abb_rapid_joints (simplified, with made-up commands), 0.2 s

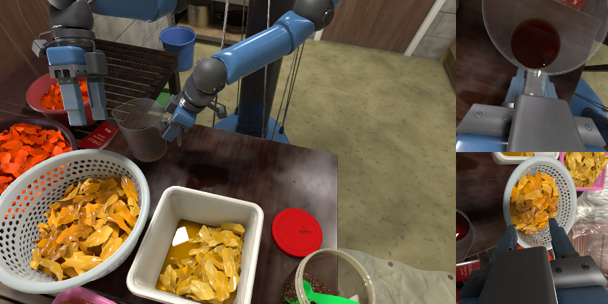R joints 13 13 104 20 -86 -104, 610 -256 982, 55 23 -80, 82 2 57, 56. L joints -38 17 69 22 -64 -48, 459 -174 807, 9 -50 -86, -98 -18 0, 26. Torso joints 735. Camera 915 84 1362, -61 -12 -78, -25 97 4
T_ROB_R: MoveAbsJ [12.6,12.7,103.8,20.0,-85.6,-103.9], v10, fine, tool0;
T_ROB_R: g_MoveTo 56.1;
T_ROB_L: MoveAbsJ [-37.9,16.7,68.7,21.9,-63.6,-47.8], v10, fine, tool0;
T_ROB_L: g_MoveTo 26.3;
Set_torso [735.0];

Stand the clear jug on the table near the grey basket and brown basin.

T_ROB_R: MoveAbsJ [12.6,12.6,104.0,20.0,-85.6,-103.9], v10, fine, tool0;
T_ROB_L: MoveAbsJ [-37.7,16.4,68.9,22.5,-63.0,-48.3], v20, fine, tool0;
T_ROB_L: g_MoveTo 0.0;
